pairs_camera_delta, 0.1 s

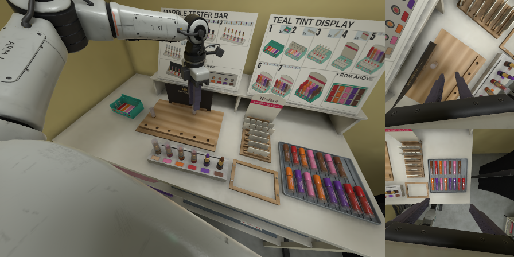R 438 68 210, 0 65 76, 88 36 -31, 128. L 6 -103 562, 0 66 75, 41 68 -60, 34. Base. Head 28 49. Camera 1335, 0 -65 -76

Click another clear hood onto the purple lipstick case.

R: position x=+0 y=+0 z=+0 rotation rx=+0.0 ry=-0.1 rz=+0.0 | L: position x=+2 y=-28 z=+40 rotation rx=+0.8 ry=-4.7 rz=-5.5 | base forward=+0 left=+0 turn_left=+0.0
